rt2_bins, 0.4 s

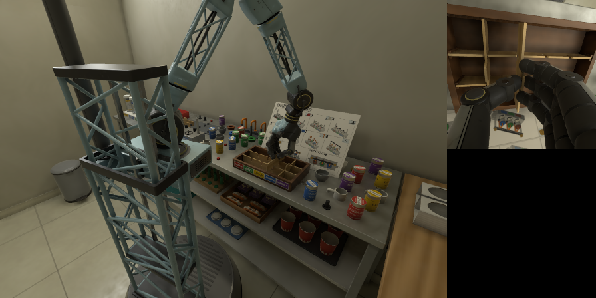R 418 -332 900, 1 22 -97, 22 95 22, 0, tips 0 -11 175, 30 5 176, 0 11 179, -30 2 176. Base. Camera -435 -510 1367, 78 43 -46, 47 -88 -3

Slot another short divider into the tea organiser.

0 127 128 122 126 125 126 255 128 128 128 128 128 128 128 128 128 128 128 128 128 128 128
